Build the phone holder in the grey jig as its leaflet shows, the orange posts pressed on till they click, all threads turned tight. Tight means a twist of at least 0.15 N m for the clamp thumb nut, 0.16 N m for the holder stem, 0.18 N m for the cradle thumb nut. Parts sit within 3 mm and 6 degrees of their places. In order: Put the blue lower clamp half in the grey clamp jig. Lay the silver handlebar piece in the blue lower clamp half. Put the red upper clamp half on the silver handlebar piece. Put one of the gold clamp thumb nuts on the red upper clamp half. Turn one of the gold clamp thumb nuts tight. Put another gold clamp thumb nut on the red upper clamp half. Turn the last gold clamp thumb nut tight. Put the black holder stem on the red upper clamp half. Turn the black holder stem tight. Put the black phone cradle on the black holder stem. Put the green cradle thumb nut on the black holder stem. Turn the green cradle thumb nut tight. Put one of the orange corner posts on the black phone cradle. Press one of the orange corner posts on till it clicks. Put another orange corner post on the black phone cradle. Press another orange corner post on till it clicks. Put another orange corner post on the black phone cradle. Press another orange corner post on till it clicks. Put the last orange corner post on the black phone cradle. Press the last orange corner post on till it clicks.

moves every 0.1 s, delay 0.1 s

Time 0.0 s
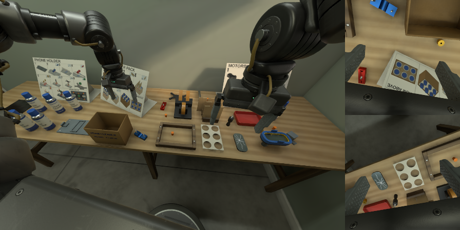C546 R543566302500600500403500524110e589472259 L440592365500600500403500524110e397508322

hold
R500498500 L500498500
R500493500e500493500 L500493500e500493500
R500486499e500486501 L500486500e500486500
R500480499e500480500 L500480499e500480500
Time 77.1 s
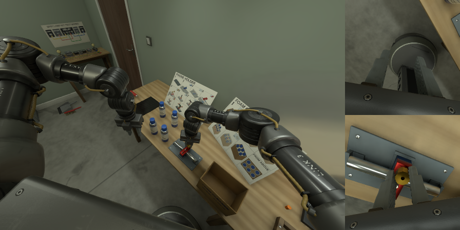C546 R525668344500600500592500461021e570576310 L452625337501600500599499490039e396533332

R498501498500555500500e498501500
R498501498500556500500e498502500
R498501498500556500500e498500500
R498501498500556501500e500500500
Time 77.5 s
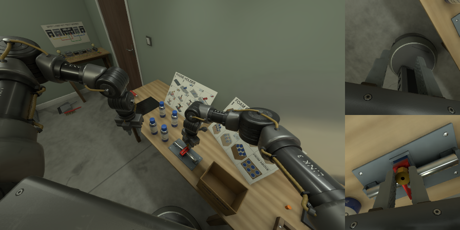C546 R525668344501600500533500405021e570576310 L452625337501600500599499490039e396533332

R498501499500555501500e500500500
R498501499500556500500e497502500
R498501499500555500500e498502500
R498501499500556500500e500500499
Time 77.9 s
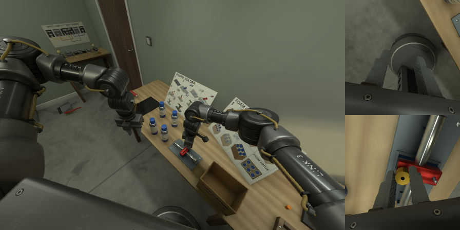C546 R525668344501600500452500412021e569576310 L452625337501600500599499490039e396533332

R498501499501557500500e499499500
R498501499501556500500e499501500
R499501500500555500500e500501499
R499501500500555501500
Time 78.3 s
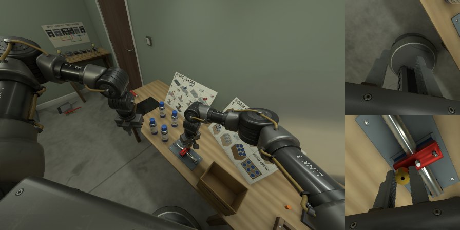C546 R525668344501600500403500478021e569576310 L452625337501600500599499490039e396533332

R499501500501540500500
R499501500501518500500
hold
hold
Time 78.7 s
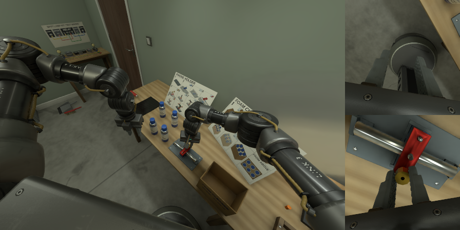C546 R525668344501600500401501514021e570579310 L452625337501600500599499490039e396533333

R500501500500499500510
hold
hold
hold
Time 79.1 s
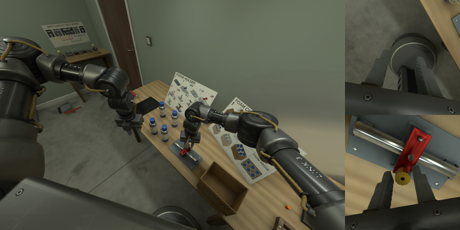C546 R525668344501600500401501513031e570579310 L452625337501600500599499490039e396533332

R500499500500493500500
R500499500500472500500e498491503
R499499500500453500500
R500499500500444500500
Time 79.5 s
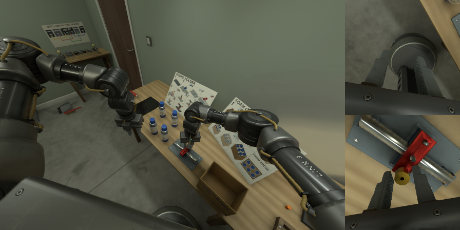C546 R525668344501600500403501475031e569576311 L452625337501600500599499490039e396533332

R500500499500444500500e497484504
R501500500500444500500
R501499500499443500500
R500499500499443500500
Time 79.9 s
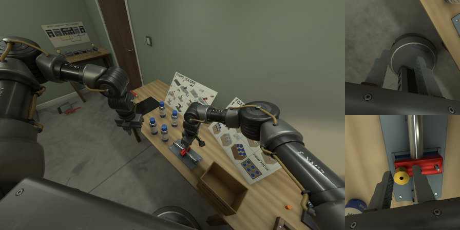C546 R525668344500600500454500411031e568569312 L452625337501600500599499490039e396533332

R500500500500443500500e494484502
R500500499500444500500
R500499499500444500500
R500499500500444500500e499496500
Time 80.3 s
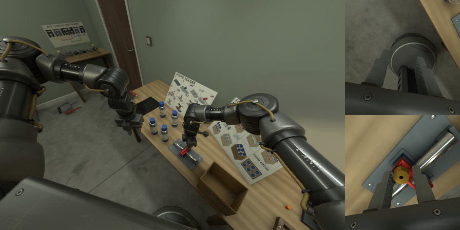C546 R525668343500600500536500407031e565563313 L452625337501600500599499490039e396533332

R501500500500443500500e499500501
R501500500500444500500e501500500
R500500500500444500500e500500500
R500500500500444500500e500500500
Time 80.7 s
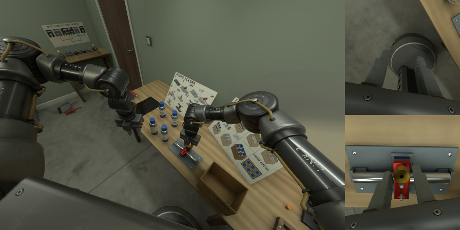C546 R525668343500600500594500466031e565563313 L452625337501600500599499490039e396533332

R500500500500444500500e500501500
R500500500500443500500e500500500
R500500500500444500500e500499500
R500500500500444500500e500500500
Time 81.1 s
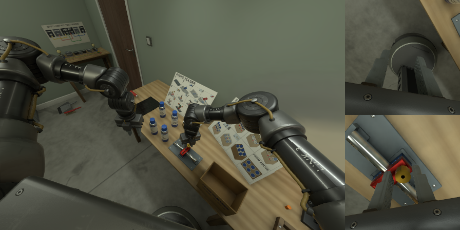C546 R525668344500600500588500548031e565563313 L452625337501600500599499490039e396533332

R500500500500444500500e501502500
R500500500500444500500e500500500
R500500499500444500500e501500500
R500499500500444500500e500501501
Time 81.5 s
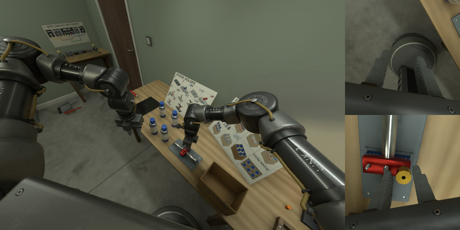C546 R525668344500600500524500597031e565563313 L452625337501600500599499490039e396533332

R500500500499443500500e499501500
R500500500500443500500
R500500500500451500500
R501499500500472500500
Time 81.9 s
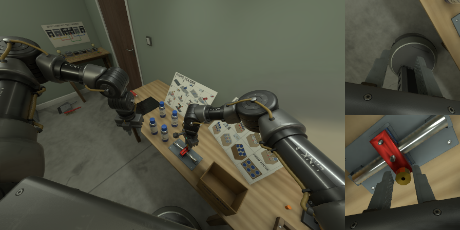C546 R525668344500600500446500584031e563560313 L452625337501600500599499490039e396533332

R500499499500491500500
hold
hold
R500500500500500500469
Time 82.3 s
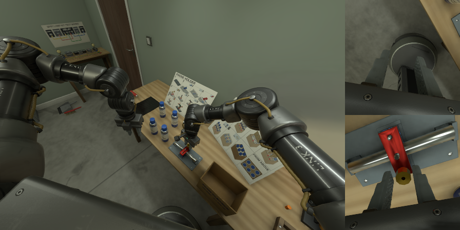C546 R525668343500600500439500579031e563560313 L452625337501600500599499490039e396533332

hold
hold
hold
hold
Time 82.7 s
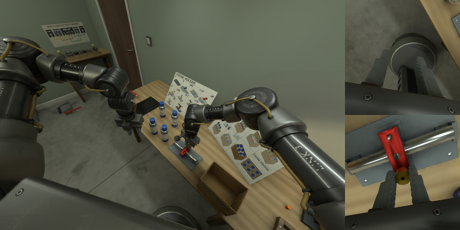C546 R525668344500600500439500579021e563560313 L452625337501600500599499490039e396533332

hold
R501500500500507500500
R500500500500528500500
R500500500500547500500
R500500500500555500500
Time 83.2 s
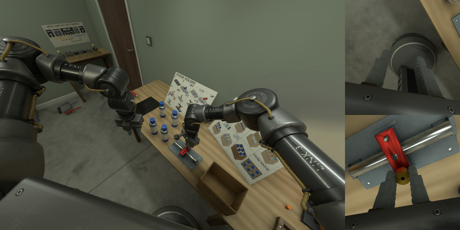C546 R525668344500600500463500593021e565563313 L452625337501600500599499490039e396533332

R500501499500557500500
R500501499500556500500
R500501499500556500500
R500501498500556500500
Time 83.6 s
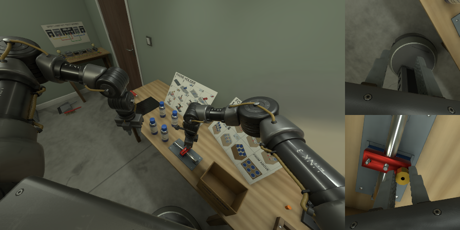C546 R525668344501600500546500589021e567570312 L452625337501600500599499490039e396533332

R500501498500555500500
R500501498500556500500
R500501498500556500500
R499501498500556500500e502508497
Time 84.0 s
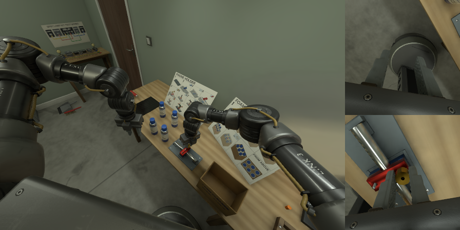C546 R525668344501600500597499525021e569576310 L452625337501600500599499490039e396533332

R499501498500556500500e500501499
R499501498500556500500e499499500
R498501498500556500500e498502500
R498501498500556500500e498502500
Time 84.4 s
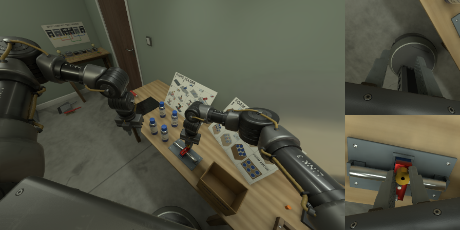C546 R525668344500600500583500445021e569576310 L452625337501600500599499490039e396533332

R498501498500557500500e500501499
R498502498500556500500e498500500
R498501498500555500500e499499500
R497501498500556500500e499502499
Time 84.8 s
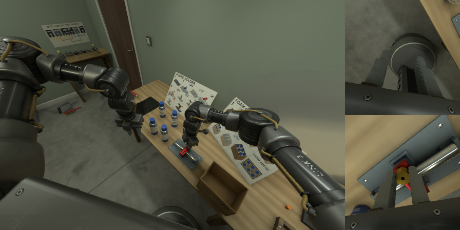C546 R525668344501600500514500401021e569576310 L452625337501600500599499490039e396533332

R497501499500556501500e499502500
R498501499500556501500e500500500
R498501499501556500500e501500499
R498501499501556500500e500500500
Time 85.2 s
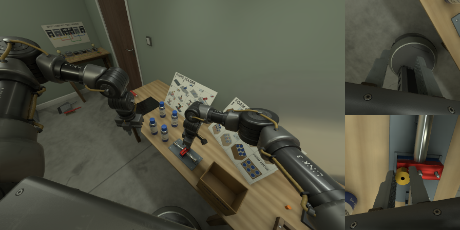C546 R525668344501600500435500424021e569577310 L452625337501600500599499490039e396533332

R498501500500556500500e499501499
R498501500500556500500e500503498
R499501500501550500500
R499501500501528501500
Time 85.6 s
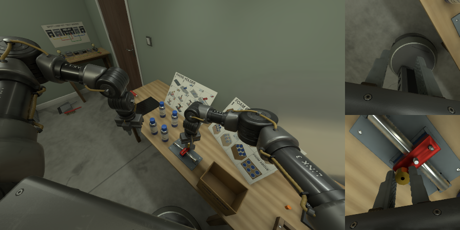C546 R525668344501600500400501497021e569578310 L452625337501600500599499490039e396533332

hold
hold
R500501500500500500510
hold
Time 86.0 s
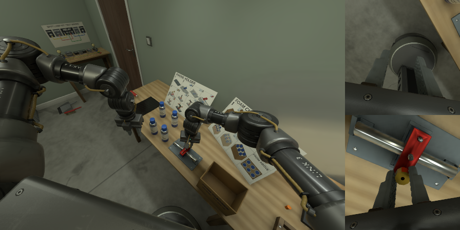C546 R525668344500600500401500513021e570579310 L452625337501600500599499490039e396533333

hold
hold
R500500500500498500500
R499499500500482500500
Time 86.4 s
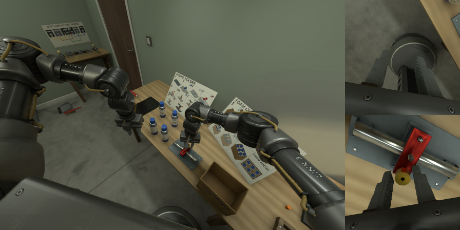C546 R525669343500600500401500513031e570579310 L452625337501600500599499490039e396533332

R499499500500459500500e498488503
R500500500500446500500
R501499500500442500500
R500499500500442500500e497484503
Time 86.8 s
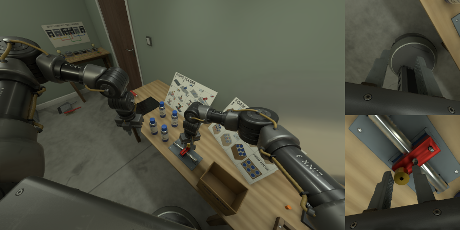C546 R525668344500600500412500453031e569574311 L452625337501600500599499490039e396533332

R500500500500442500500
R500500500500442500500
R500500500500442500500e492483504
R500499500500442500500
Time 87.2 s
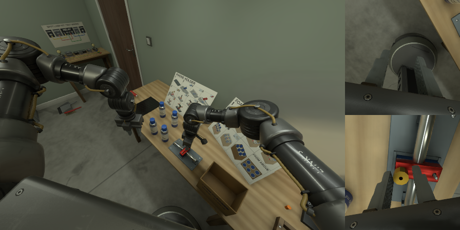C546 R525669344500600500479500402031e566567312 L452625337501600500599499490039e396533332

R501499500500442500500
R501499500500442500500e498495501
R500500499500442500500e500499500
R500500500500442500500e500500500
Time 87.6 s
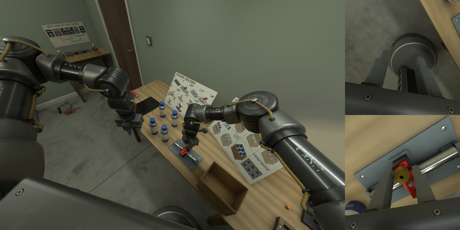C546 R525668344500600500561500421031e565563313 L452625337501600500599499490039e396533332

R500500500500442500500e500500500
R500500500500442500500e501502500
R500500500500442500500e499502501
R500500500500442500500e499499500
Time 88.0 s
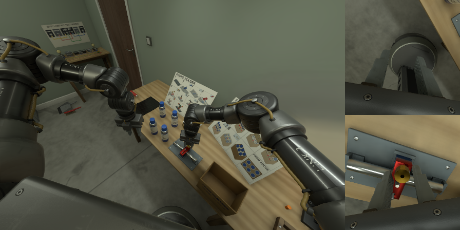C546 R525668343500600500600500497031e565563313 L452625337501600500599499490039e396533332

R501500500500443500500e499500501
R500500500500459500500
R500500500500482500500
hold
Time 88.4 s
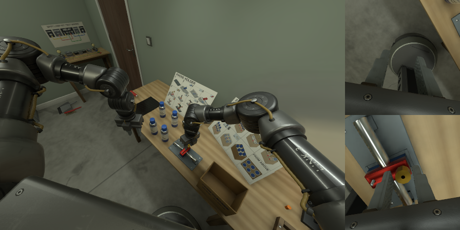C546 R525668344500600500580500560031e564563313 L452625337501600500599499490039e396533332

hold
R500500500500501500469
hold
hold
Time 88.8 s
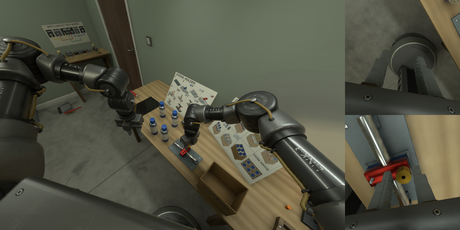C546 R525669344500600500579500561031e564563313 L452625337501600500599499490039e396533332

hold
hold
R499499498500515500500
R499499498500535500500
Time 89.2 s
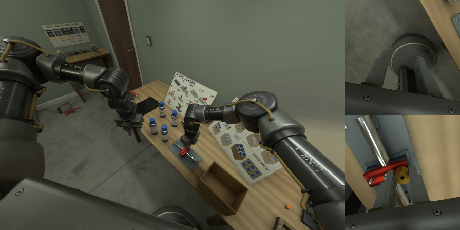C546 R525668344500600500581500559021e565563313 L452625337501600500599499490039e396533332

R499500499500548500500
R499500499500551501500
R499500499500551501500
R500500499500551500500
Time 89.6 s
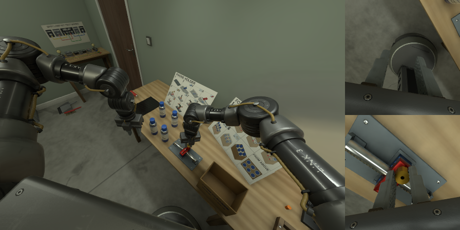C546 R525668344500600501600500494021e568569312 L452625337501600500599499490039e396533332

R499500499500551500500
R499500499500552500500
R499500499500551501500
R500500499500551501500e503510498
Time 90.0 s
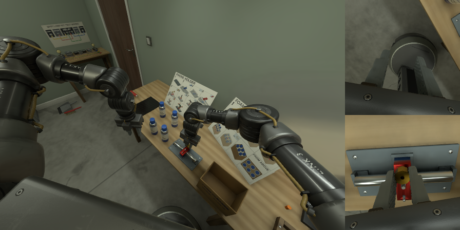C546 R525668344501600500568500427021e569575310 L452625337501600500599499490039e396533332

R500500499500551500500e500503499
R499500499500551500500e499501500
R499500499500545500500e499499500
R499500499500536500500
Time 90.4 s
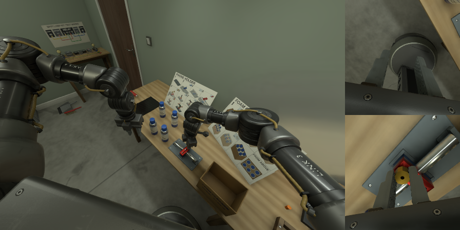C546 R525668344501600500499500400021e569576310 L452625337501600500599499490039e396533332

R499500499500532500500e500502499
R499500499500530501500e500500501
R499500499500530500500
R499499499500530500500e500498500
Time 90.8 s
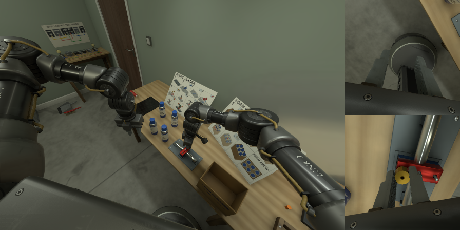C546 R525668344500600500453500411021e569577310 L452625337501600500599499490039e396533332

R499500499500530500500
R499500499500530500500e500502499
R499500499500522501500
hold
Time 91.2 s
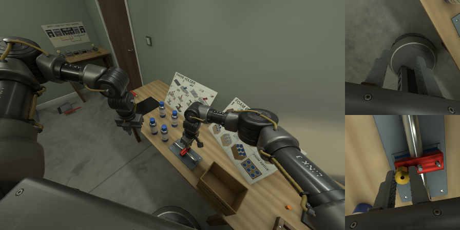C546 R525668344501600501420501439021e569577310 L452625337501600500599499490039e396533332

hold
R499500499500510500500e499496501
R499500499500518500500
R499500499500514500500
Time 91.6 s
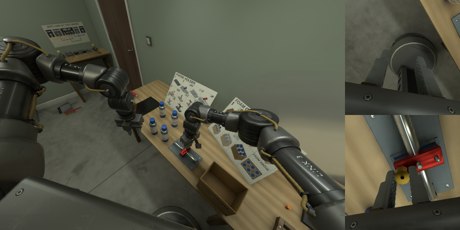C546 R525668344501600501413501450021e569576310 L452625337501600500599499490039e396533332

hold
hold
R499500499499501501510
hold
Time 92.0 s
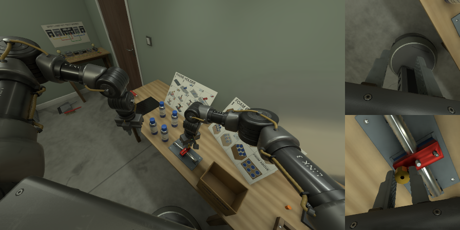C546 R525668344501600501410501457021e569577310 L452625337501600500599499490039e396533332

R499499499500500500500
hold
R500498500
R500493500e502493501
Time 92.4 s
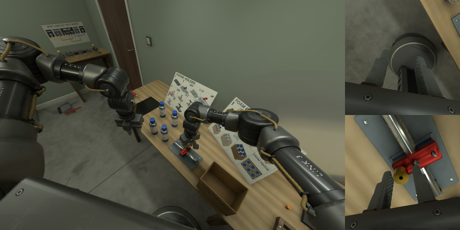C546 R525668344501600500410501457031e569577310 L452625337501600500599499490039e396533332

R502487500e504484503
R506481497500495500500e511477503
R512477492500489500500e518471503
R524474484500479500500e531466501
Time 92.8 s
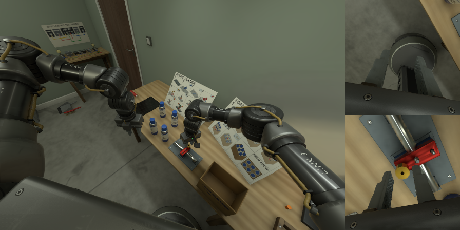C546 R527662343500600501412501453031e574568312 L452625337501600500599499490039e396533332

R535474478499469500500e541467497
R546472472499460500500e552466491
R551472469499455500500
R553471467499453500500
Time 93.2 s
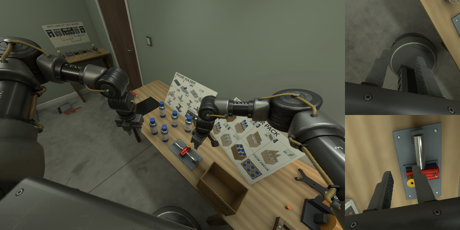C546 R543650333500600501445501416031e595553308 L452625337501600500599499490039e396533332

R552472467499454500500
R553472467499453500500
R553473467499452499500
R552476467499453499500e547473462
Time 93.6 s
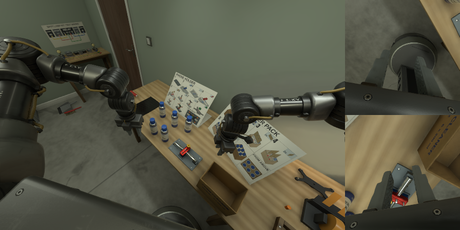C546 R565638319500600501511501401031e618541295 L452625337501600500599499490039e396533332

R552477467499453500500e546475456
R547480471499458500500
R540483475500464499500
R529486482500474499500
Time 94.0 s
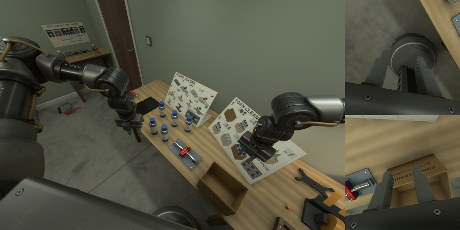C546 R586629305500600501570500428031e635532277 L452625337501600500599499490039e396533333

R517490490499484500500
R508495496
hold
R500499500500500499500
